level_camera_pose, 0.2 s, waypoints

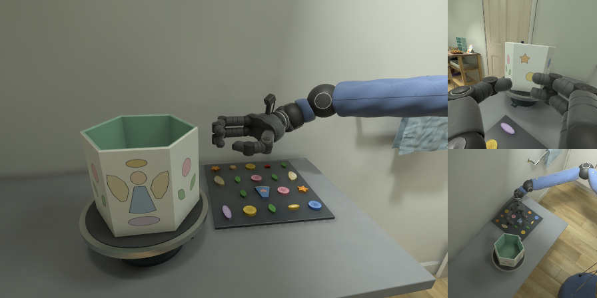R 10 227 532, -72 3 -69, -69 -4 72, 33, tips 0 -30 160, 15 26 160, -15 26 160. Camera 408, 1 42 91, 100 -2 0
R502557383428503431431496572033t500500500i500500500m500500500

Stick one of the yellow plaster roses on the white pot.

R502564387425500434434500575030t500503499
